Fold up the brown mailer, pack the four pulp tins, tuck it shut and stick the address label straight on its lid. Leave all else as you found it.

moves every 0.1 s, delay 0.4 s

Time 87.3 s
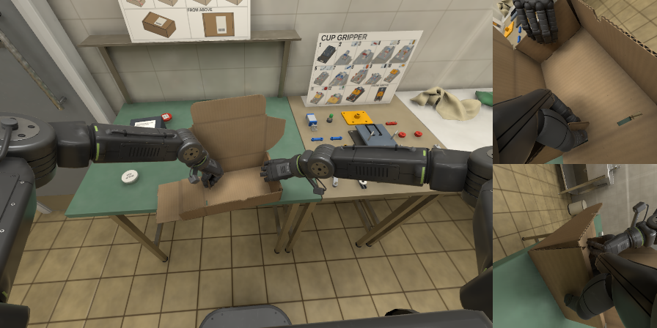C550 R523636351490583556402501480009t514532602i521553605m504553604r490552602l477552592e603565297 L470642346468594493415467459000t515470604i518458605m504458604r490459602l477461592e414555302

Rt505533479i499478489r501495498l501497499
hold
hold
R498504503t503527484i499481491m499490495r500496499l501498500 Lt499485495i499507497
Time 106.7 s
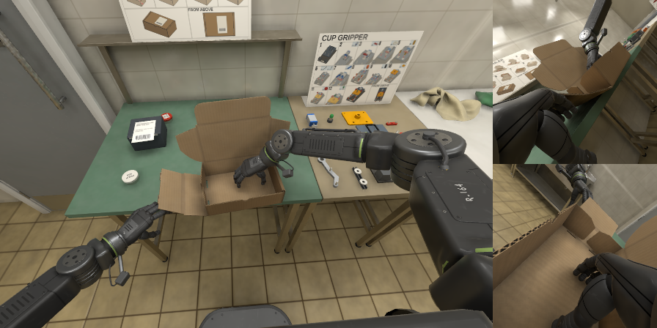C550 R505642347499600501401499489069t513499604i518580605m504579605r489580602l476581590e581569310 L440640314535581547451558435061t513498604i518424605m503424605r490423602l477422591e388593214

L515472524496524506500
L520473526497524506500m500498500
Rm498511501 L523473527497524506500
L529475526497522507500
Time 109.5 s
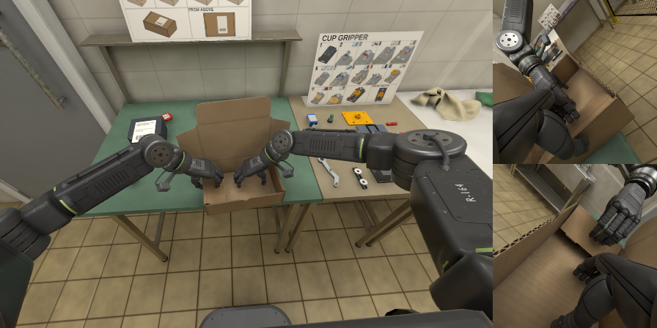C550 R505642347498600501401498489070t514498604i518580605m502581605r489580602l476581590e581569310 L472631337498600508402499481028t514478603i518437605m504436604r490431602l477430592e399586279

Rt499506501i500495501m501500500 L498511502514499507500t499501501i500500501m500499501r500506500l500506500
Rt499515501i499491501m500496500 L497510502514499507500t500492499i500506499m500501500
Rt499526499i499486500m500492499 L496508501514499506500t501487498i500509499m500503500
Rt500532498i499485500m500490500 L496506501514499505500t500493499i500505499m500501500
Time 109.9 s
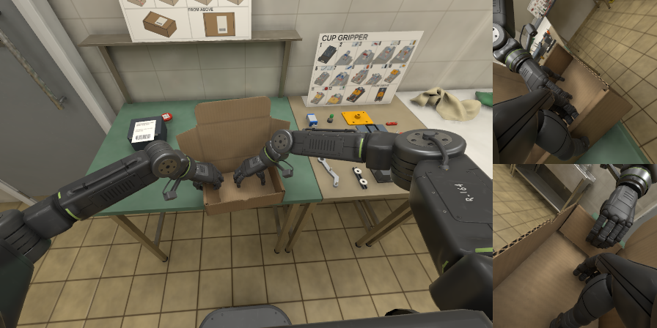C550 R505642347499600501401499489070t514498605i518580605m503581606r489580602l476581590e581569310 L471634338487597520403491479028t514479603i518439604m504438604r490436602l477434592e399587278

Rt500530498i500487500m501491500 L497504502514500504500t500494499i499504500m500502500r500502500l500502500
Rt500524498i500491500 L497503502514501502500t500493499i499506500m500502500
Rt500513498i500498500m500501500 L496502502512502499500t500492498i499508499r500502500l500502500
Rt500506499i500502500m500504500 L494500502510503497500t501490497i500509498m500503499r500502500l500502500
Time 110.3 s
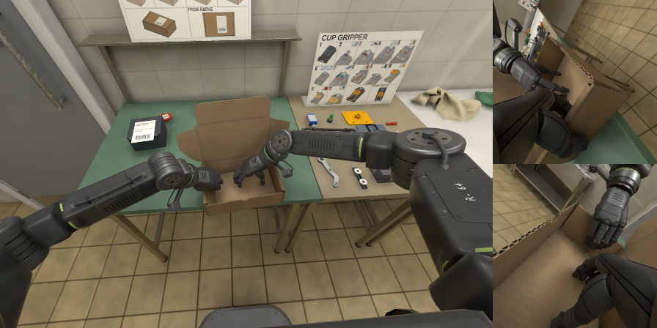C550 R505642347500600500401500490064t514501606i517575606m503579605r489580602l476581590e581568310 L470637339480592534404488476024t513476603i518440605m504439605r490442602l477440592e398589276

Rt500500499i500504500 L494499502508503495500t501489497i500510498m500503499r500502500l500502500
Rt500497500i501505500m500504500 L494499501507504495500t501488496i500511497
Rt499495500i501506500 L495498500506503495500t500487496i499512497m500503499
Rt499494500i501507500m500502500 L496498500505503496500t500487496i499513497m500503499r500503499
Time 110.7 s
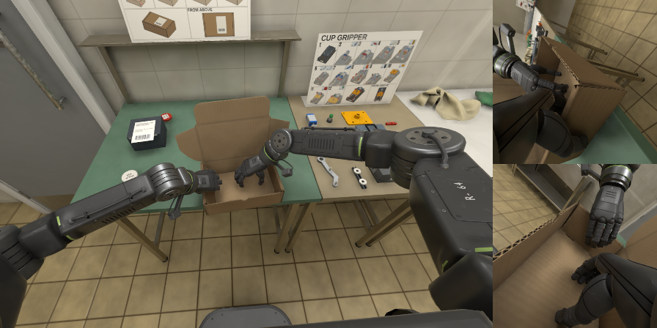C550 R505642347501600500401501489050t513509605i517571606m503573605r489580602l476581590e580568311 L470637340479586547404490475022t513475604i518440605m504440605r490444602l477442592e397591273

Rm500502500 L496497500505503497500t500487496i499514496m500504499
Rt499493500i501508500 L496497500505503497500t500486495i499516496m500505499r500504499l500501500
Lt500486495i499517496
Rt499492500 Lt500485494i499518495m500506498
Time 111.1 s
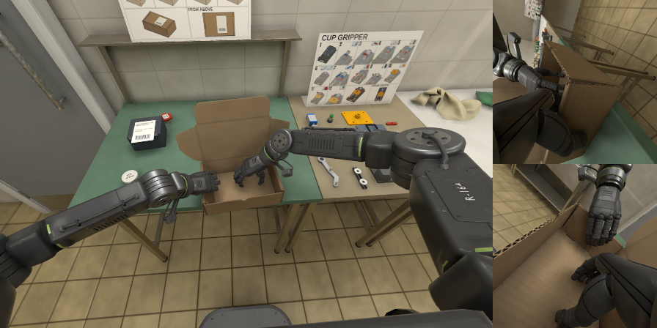C550 R505642347500600500401500489052t514509605i517570606m503577605r489580602l476581590e580568310 L469637339486583554402497479019t514472603i518440605m504442604r490445602l477444592e394590268

Ri500509500 L498497501501500499500t500484494i499519495m500507498r500504499l500501500
Lt500483493i499520494r501505498
Lt500481493l500501500
Lt500479491i498520493m500507498l500501500
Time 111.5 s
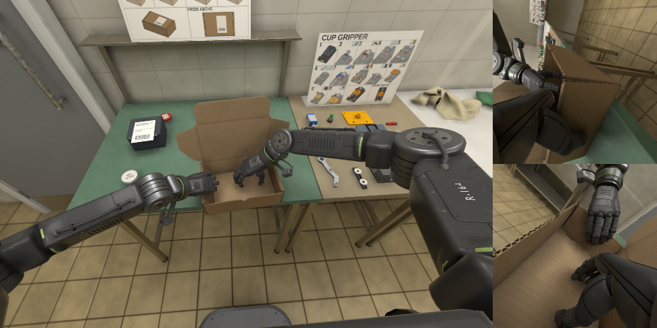C550 R505642347500600500401500490053t514509605i517570606m503579605r489580602l476581590e580568310 L468636339490581558402500482018t514471603i518440606m503442605r489445602l477445592e392590266

hold
Lt500477490i498522493m500508498r500504499l500502500
Lt500476489m501508497
Rt499493499 Lt500475488m501508497
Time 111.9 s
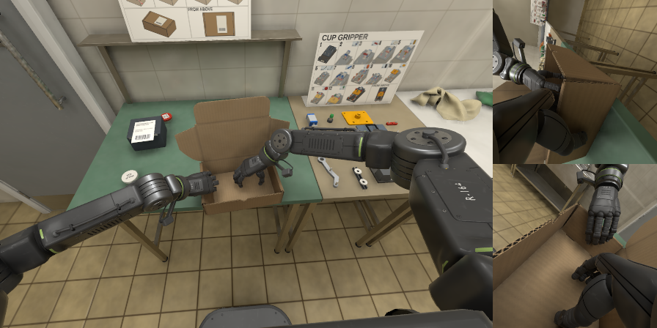C550 R505642347500600500401500489056t513508605i517573606m503579605r489580602l476581590e580568310 L468636339490581558402501482017t514471603i519441606m503443605r490446602l477445592e392590266

Lt500474487i499520492m501508497r500504499l500501500
Lt500474487i499519493r500504499l500501500
Lt500475487m500505499r500505499l500502500
L502498500499500500500t501473486i499515494m500505499
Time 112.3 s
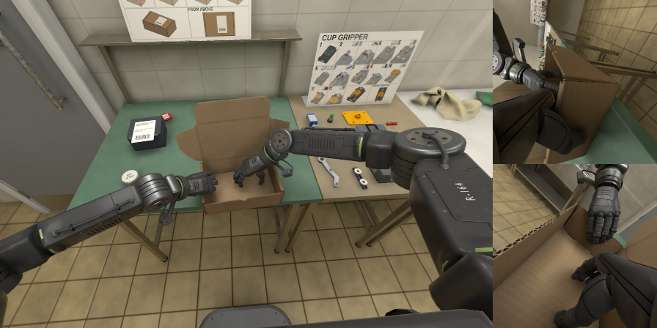C550 R505642347500600500401500489056t513507605i517572606m503579605r489580602l476581590e581568310 L468636339490581558402501481011t514469603i518445605m503446604r490447602l477447592e392590266

L503499500498498502500t501471484i498516493m500506498l500502500
L504500501496497503500i498517493m500507498r501505498l500503500
L505501501495496504500t499478489i499513495m500505498r500503499
L505501502494496505500t500488496i502507498m500502500r500501500l500501500
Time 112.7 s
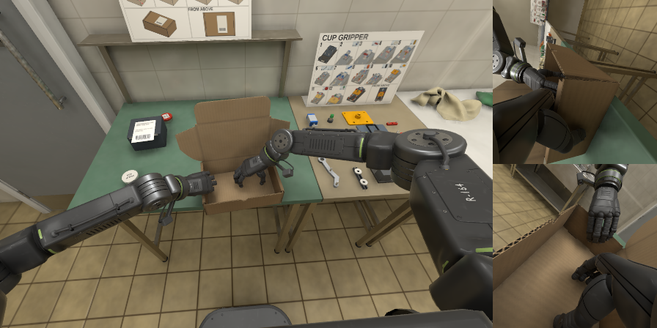C550 R505642347499600500401499489060t513503604i517572606m503579605r489580602l476581590e581568310 L468636339490581558402501481004t514467603i518451604m504450603r490450601l477449592e392590265

L505502502494496505500t501499500i503499500m500499500r500499500l500499500
L505503502494496505500t501499499i501499500l500498500
L505504502494496505500t501499499i500498500m500498500r500498500l500497500
Lt501496499i500499500m500499500r500499500l500499500
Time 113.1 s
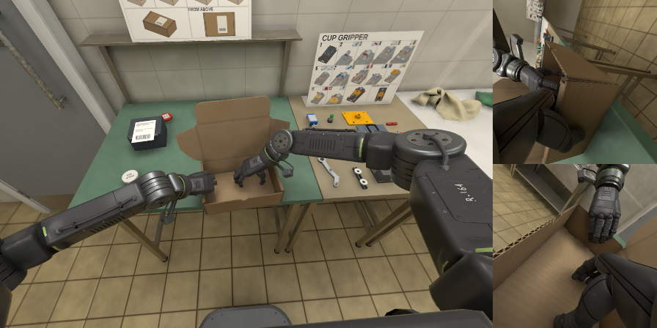C550 R505642347499600500401499489060t513503604i517572606m503579605r489580602l476581590e581569310 L468637339486583554402497479004t513468603i516452604m504451603r490451601l477451592e393590267

L501500500499500499500t501496499m500499500r500499500l500499500
L500497499503503496500t499498500i500498501m500498502r500502501l500501500
L498495499505504494500t500491498i500502500m500499501r500503501l500502500
L498495499506504495500t501481493i500508498m500503500
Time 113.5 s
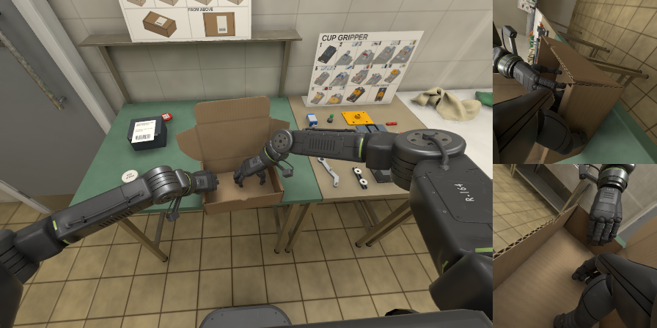C550 R505642347499600500401499489060t513504604i517572606m503579605r489580602l476581590e581569310 L469637340478585548404490474011t514473604i517450604m504449604r490449601l477448592e397591271

L497496499506504495500t503467483i499516493m500508496r500502500
L499496499506504496500t504466481i499515493m500508496r500505498
L499496499505504496500t505462474i499519490m500508496r501508497
L500495499504503497500
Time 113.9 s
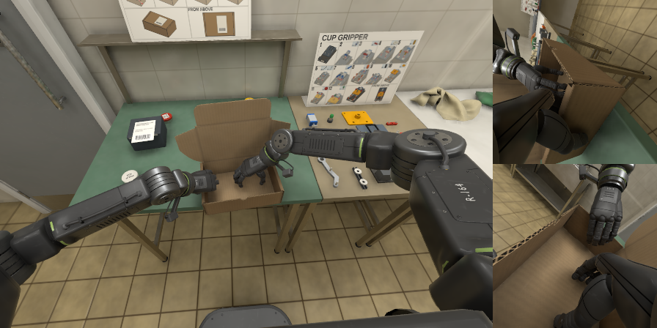C550 R505642347499600500401499489060t513504604i517572606m503579605r489580602l476581590e581568310 L469636340483584551403494477011t514472604i517450605m504448605r490451602l477450592e395591270

Lt505462474i500522489m500510496l500503500
Lr501509496
Ll501504499
Lt504462474i498522488m501510495l501504499
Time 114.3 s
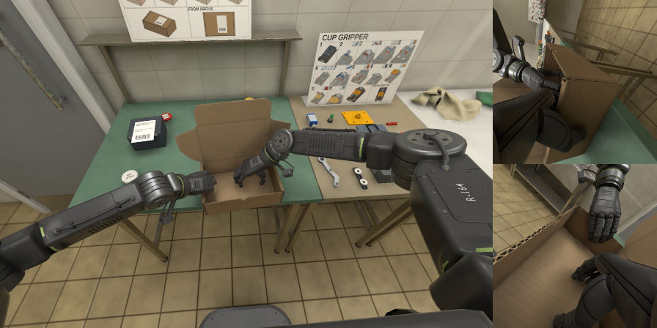C550 R505642347499600500401499489060t513504604i517572606m503579605r489580602l476581590e581568310 L468636339489582556402500481004t515468603i517452604m504451604r490451603l477450592e393590266

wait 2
L501502499t502467480i499517491m500508496r500507497l501502499
L501508499501499500500t500473486i499513494m500505497r500506497
L501512499t499480491i500509496m500503498r500505498
L501516500t500484493i501507497m500502499
L500520500499499501500t500486495i500506498m500501500r501504498l501501500
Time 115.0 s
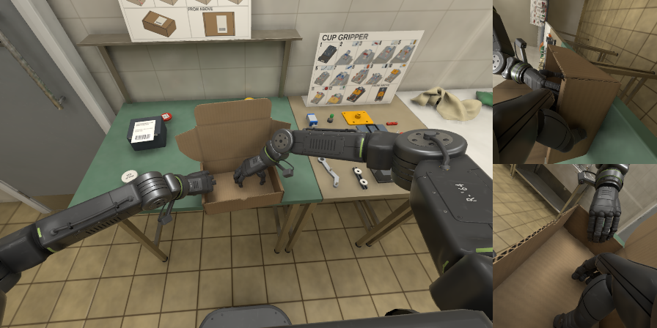C550 R505642347498600500401498489060t513504604i517573606m503579605r489580602l476581590e581568310 L468636339490581557402501482003t515468603i518453604m504452604r490452603l477452592e392589266

L500523500t501488496i500504499
L499520501t503489497m500500501r500503499
L499515500i500503499r500501500
Lt504489497i500502499
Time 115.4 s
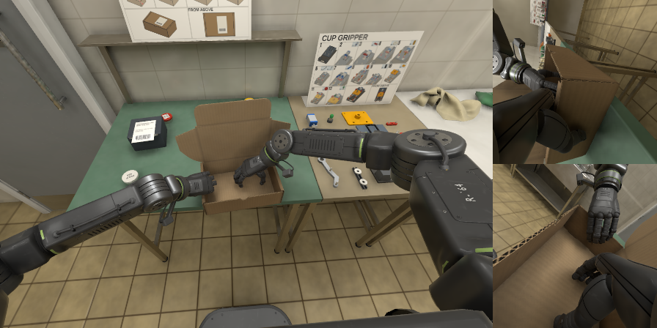C550 R505642347499600500401499489060t512503604i516573606m503579605r489580602l476581590e581569310 L468637340490580559402501482004t513469603i517453604m503452604r489452602l476452592e392591266

Lt504489497
Lt505490497
hold
Li500501500
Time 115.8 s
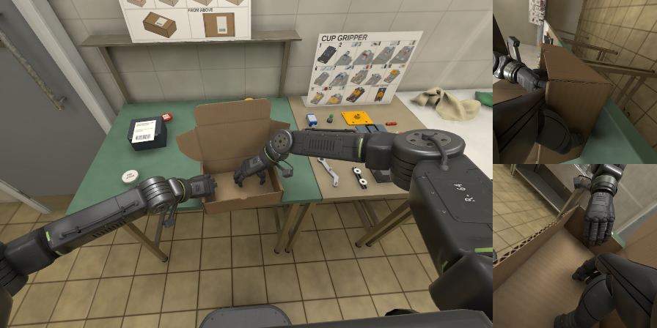C550 R505642348499600500401499490060t512503604i516573606m503579605r489580602l476581590e580569311 L468640340489581558402501481006t509471604i518453604m503451605r489453602l477452592e393592266

hold
Lt505488496i500503499m500500499l500501500
L498509501t505481493i499507497m500502498r500502499
L498507501t504484495i499506498m500502499
L498504501t501495499i500502500m500501501r500501500
L498502501t500502500i501498500m500498501r500499500l500499500
L497500501500501500500t500503500i501498500m500497500r500498500l500498500
L497497500t500499500i500501500m500500499r500501500l500500499
L498490498498501500500t500499500i499500500m500499500r501500500l500499500
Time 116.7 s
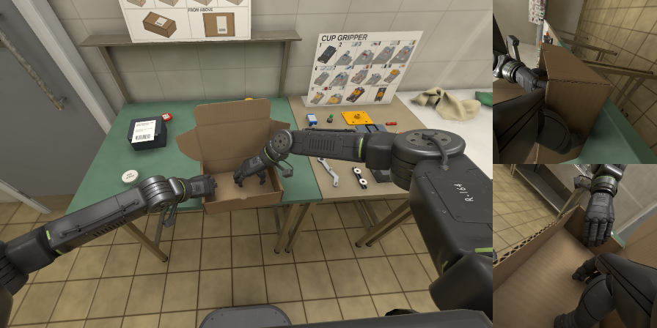C550 R505642347499600500401499489060t512503604i516573606m503579605r489580602l476581590e580569311 L468640340489582557402500481005t509470604i517453604m503452604r489452602l477453592e393592266

L499482494495501499500t500503500i500497500m500497501r500497500l500497500
L500466490489500498500t501508500i500491500m500492501r500488500l500487500
L501455486484500497500t502503500i500495500m500497500r500493499l500493500e490471513
L503450487479500496500t502506500i500492500m500494500r500492500l500491500
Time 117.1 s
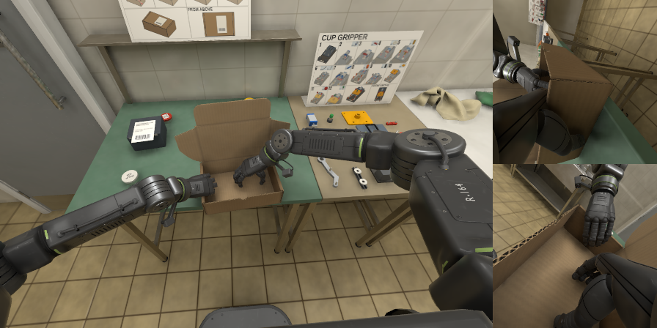C550 R505642347499600500401499489060t512504604i517573606m503579605r489580602l476581590e580568310 L468639340489582557402500481010t509473604i518451605m503450604r489451602l477451592e393591266

L503454489477500496500t502502500i500498500m500498500r500499500l500497500
L500465491479497496500t502508500i500493500m500492500r500494500l500492500
L496476492483493495500t502503500i500498500m500497500r500499500l500498500
L492484492486489496500t501507500i500493500m500493500r500494500l500494500
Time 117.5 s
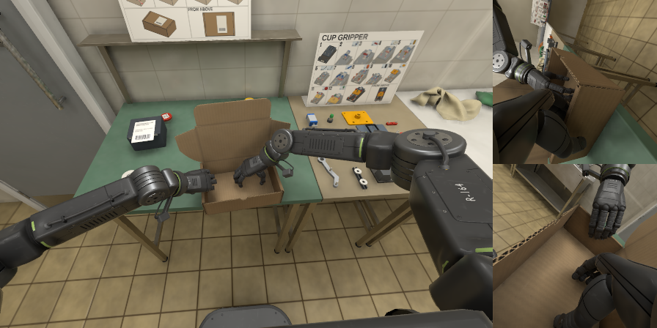C550 R505642347499600500401499489060t513503604i517573606m503579605r489580602l476581590e581568310 L468631337491586549402500482020t510477604i518445605m503445605r489443602l477443592e391586268

L490488493488488496500t500502500i500498500m500498500r500498500l500498500
L490489493489487496500t500508500i500493500m500493500r500492500l500493500
L490490493489487496500t500503500i500498500m500498500r500497500l500498500
L490490493489487496500t500507500i500493500m500493500r500493500l500493499
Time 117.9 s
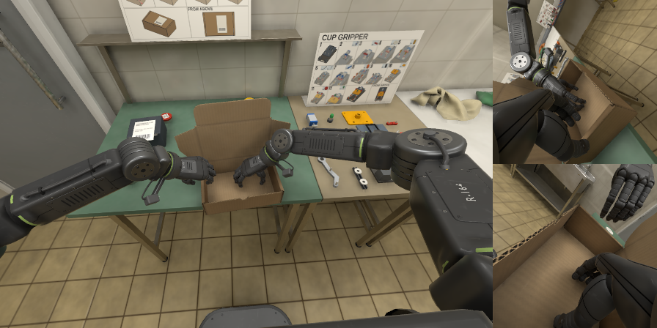C550 R505642347499600500401499489060t513504604i517573606m503579605r489580602l476581590e581568310 L468619333494595529402500479030t512482604i518439605m503439605r490439602l477436592e389578272

L490490494489487496500t500502500i500498500m500498500r500498500l500498499
L489490494489488496500t500507500i500493500m500493500r500493500l500493499
L490491494489488496500
L493493495m500495500
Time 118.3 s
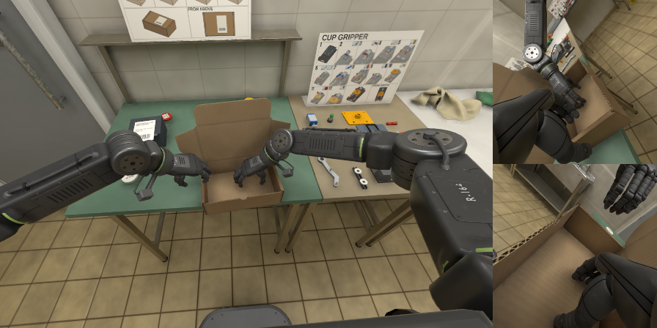C550 R505642347499600500401499489060t513504604i517573606m503579605r489580602l476581590e581568310 L465615330496599517406501466041t512488604i518434605m503434605r489433602l477431592e387576270

L496496497495495498500
hold
L499500500499499500500l500501500
hold
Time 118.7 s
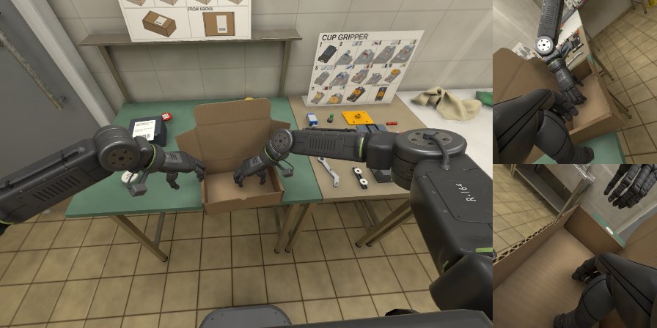C550 R505642347499600500401499489060t513504604i517573606m503579605r489580602l476581590e581568310 L462612328499600504412501453053t512493604i518428605m503428605r489427602l477425591e385574269

Ll500499500
R500509500 L498500501t500501500i500498500m500499500r500499500l500500501
R493509508503500499500 L489499505t500502500r500498500
R486509518506500500500 L477498510l500499500
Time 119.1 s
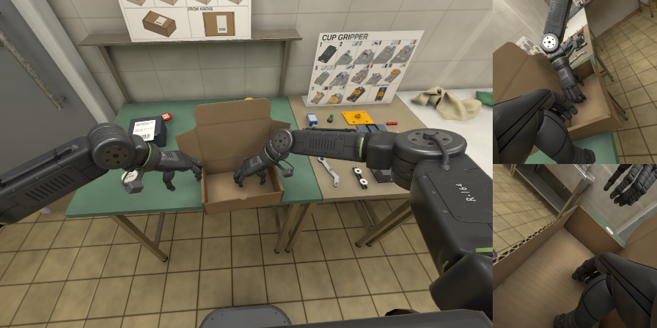C550 R505642347499600500401499489060t513504604i517573606m503579605r489580602l476581590e581568310 L461611327500600500414500449057t512495604i518426605m503426605r489426602l477425591e385573268

R479509527508500500500 L467497514t500502500i500498500m500498500r500498500l500497499
R475509533509500500500 L461497516
R473509535510501500500 L460497517t500503500i500498500m500497500r500498500l500498499
R474509535510501500500 L460497517t500501500m500499500r500499500
R474510535510501500500 L461496517t500503500i500497500m500497500r500497500l500498499
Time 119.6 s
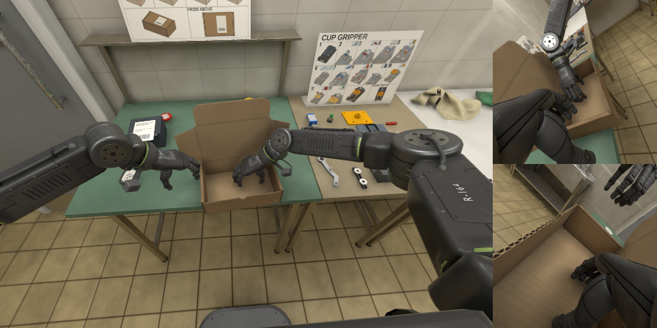C550 R503642349498600502401498489062t514501604i519572606m503579605r489580602l476581590e579569311 L458611328500600500414500449059t512497604i518425605m503425605r489424602l477424591e384573267

R475510535510501500500e458509503 L463496516
R474510535510500500500 L473498512
R476508533510500501500 L484499508l499497499
R484497521506502501500t496501500m500501500
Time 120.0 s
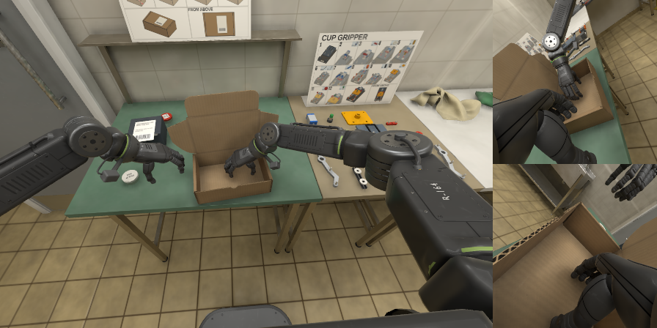C550 R496642359497599510401498489063t515500604i519573606m503579605r489580602l476581590e569572313 L446610333500600500414500449064t512499604i518423605m503423605r489422602l477423591e382571264

R494483506502504501500i500504499l500501500
R503466493498506501500t497500500
R508450484496507501500t499500500i500501499e536460506
R511440477494508501500
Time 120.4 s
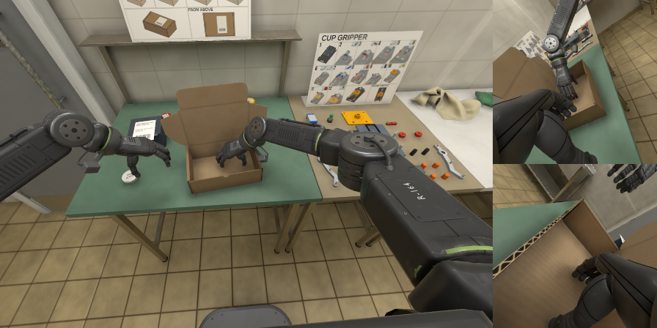C550 R488642370496598519401498489067t516498604i518576606m503579605r489580602l476581590e556574314 L437608337500600500414500449068t512501604i518420605m503421605r489420602l477422590e381569263

R512440477494509500500
R509455482494507500500
hold
hold
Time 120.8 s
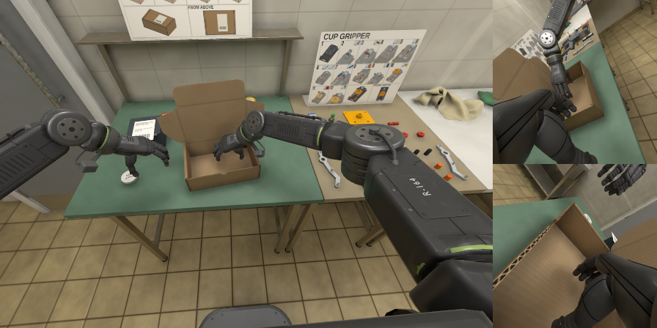C551 R487634369496598520400497494069t513498604i518580605m503580605r489580602l476580590e561568313 L437609336500600500414500449068t512501604i518420605m503421605r489420602l477420590e381569260

hold
hold
hold
hold
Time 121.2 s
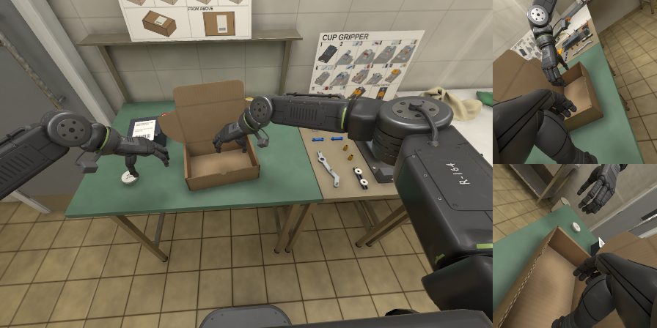C550 R489619364498599515400497502069t513498604i518580605m503580605r489580602l476580590e569556315 L436609336500600500414500449068t512501604i518420605m503421605r489420602l477420590e381569261

hold
R501499499 L502500498
hold
hold
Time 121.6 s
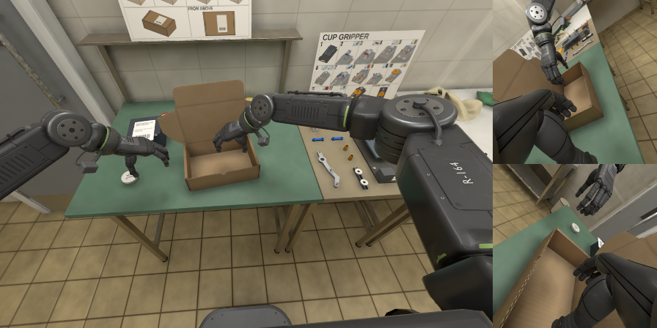C550 R490619363498599513400497503069t513498604i518580605m503580605r489580602l476580590e570555314 L436609336500600500414500449068t512501604i518420605m503421605r489420602l477420590e381569261

L501499498
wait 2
R519496489499505500500 L487508505501500501500t501504500i500496500m500496500r500496500l500496498
R537493478498511500500e541479490 L472517512502500502500t500505500m500495500r500495500
R553490469497515501500e554470483 L460523518503496502500r500496500
R559489465496517501500e559468476 L455524521504492503500
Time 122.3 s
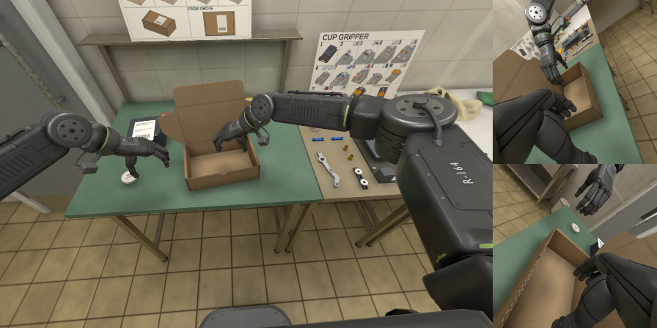C550 R490618363498599513400497503069t513498604i518580605m503580605r489580602l476580590e570555314 L437609336500600500414500449068t512501604i518420605m503421605r489420602l477420590e381569261

R560489463496517501500e556470472 L453522521505488503500
R560489463495518501500e554475468 L450521521505486503500
R559490463495518501500e552479464 L451524520504486503500
R559490463495518501500e554490458 L455527518504487503500
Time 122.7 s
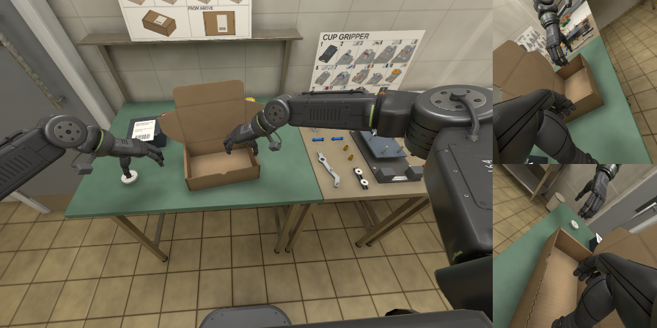C550 R500616358499599512401497514069t513498604i518580605m503580605r489580602l476580590e579550312 L428614340499600502415500448077t512506604i518416605m503416605r489416602l477417588e381569260

R559490463495518500500e555499452 L469522512
R560490463495518500500e553505447 L483513506502494502500
R559489463495518500500e549512443 L494504502
R559489463496518500500e547516436
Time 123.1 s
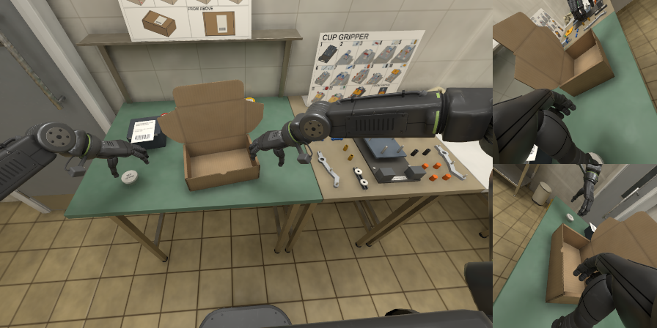C550 R519613347500600509405497533069t513498604i518580605m503580605r489580602l476580590e597541302 L413621347496600505423500437077t512506604i518416605m503416605r489416602l477417588e380571259

R559489464496518500500
R557490466496517500500
R542493475496512500500
R524496485
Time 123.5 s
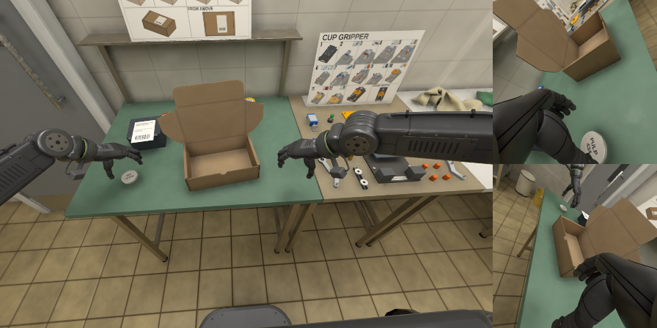C550 R537610336500600504414498550069t513499604i518580605m503580605r489580602l476580590e614541286 L406626349494600507427500432077t512506604i518416605m503416605r489416602l477417588e381572259

hold
hold
hold
hold
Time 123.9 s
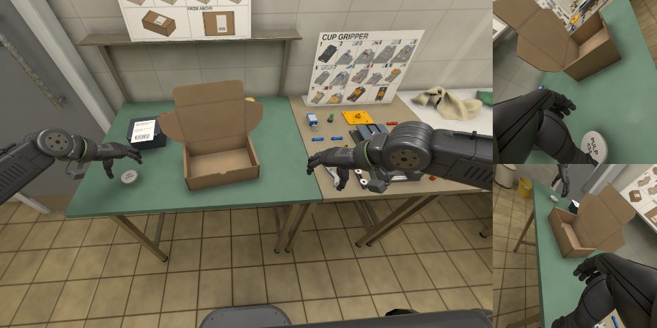C550 R553607327500600501423499564069t513499604i518580605m503580605r489580602l476580590e626547266 L406625350493600507427500431077t512506604i518416605m503416605r489416602l477417588e381572260

hold
hold
hold
R500500499
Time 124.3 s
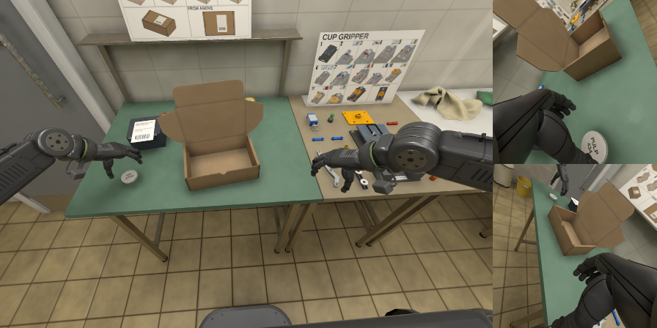C550 R554607326500600499424501565069t513499604i518580605m503580605r489580602l476580590e627548263 L406625350493600507427500431077t512506604i518416605m503416605r489416602l477417588e381572259

L500499499
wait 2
L494513500500499500500
L488527501501498501500
L487541501
L491544500e508515505
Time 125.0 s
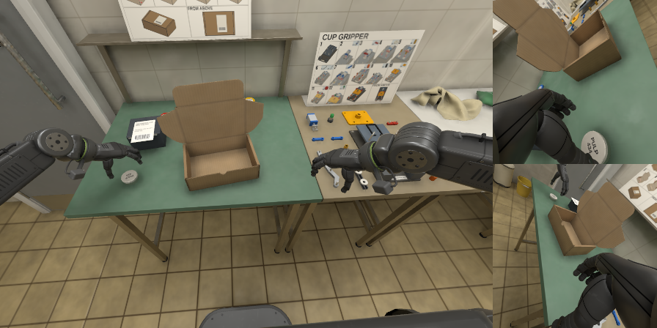C550 R554607326500600499424501565069t513499604i518580605m503580605r489580602l476580590e627548263 L406625350493600507427500431077t512506604i518416605m503416605r489416602l477417588e381572259

L495534499
L498519499500499500500
L499507499
Lt501496500i500504500m500503500r500502500l500503501
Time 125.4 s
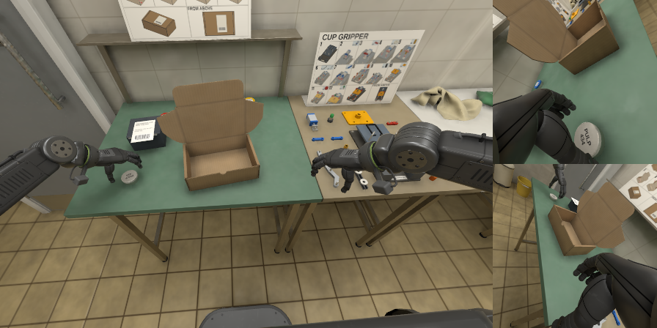C550 R554607326500600499424501565069t513499604i518580605m503580605r489580602l476580590e627548263 L403634350493599507428500430077t512506604i518416605m503416605r489416602l477417588e382575260

Lt501490500i500510500m500509500r500508500l500507503
Lt500487500i500513500m500512500r500512500l500511503
Lt500487500i500513500m500512500r500511500l500513502
Lt500487500i500513500m500512500r500512500l500512500
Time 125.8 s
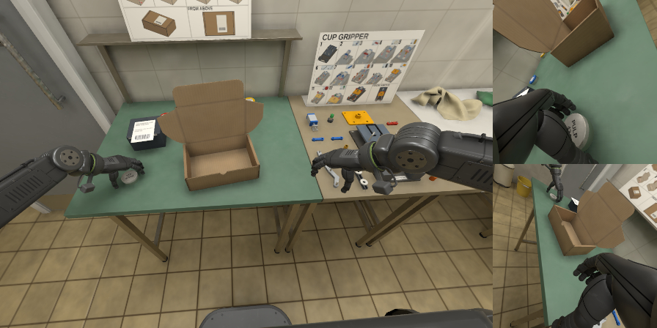C550 R554607326500600499424501565069t513499604i518580605m503580605r489580602l476580590e627548263 L402640350493599507429500430077t512506604i518416605m503416605r489416602l477417588e383578261

Lt500487500i500513500m500512500r500512500
Lt500499500i500508500m500506500r500509500
Lt500491499i500501499m500500499r500504500l499499500
Lt501480497i499503499m501501499
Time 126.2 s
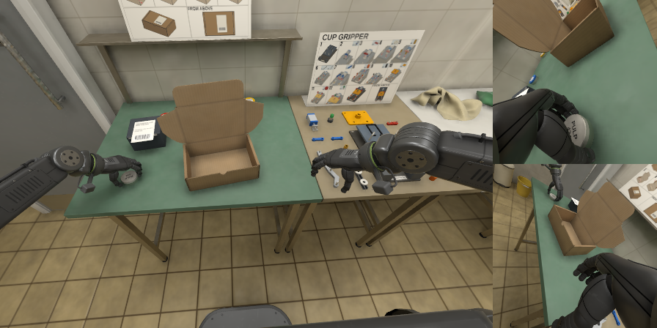C550 R554607326500600499424501565069t513499604i518580605m503580605r489580602l476580590e627548263 L402641350493599507429500430050t513492604i518431605m503428605r489427602l478432593e383578261

Lt501472495i499506499m501502499
Lt501476496i499509499m501505499r501503499
Lt500477495i500513498m500509499l500502500
Lm500510498
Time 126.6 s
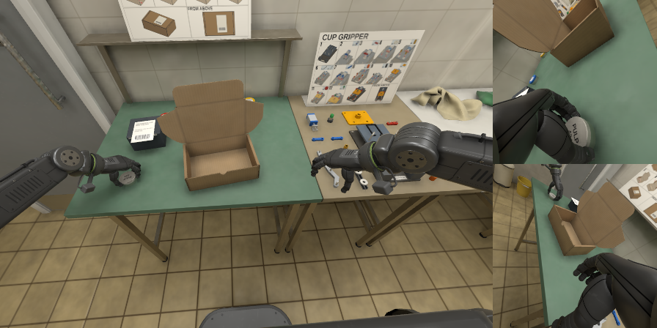C550 R554607326500600499424501565069t513499604i518580605m503580605r489580602l476580590e627548263 L402641350493599507429500430045t513491604i518436605m503432605r489436603l477436592e383578261

Lt499478495
hold
hold
L514482502500501500500
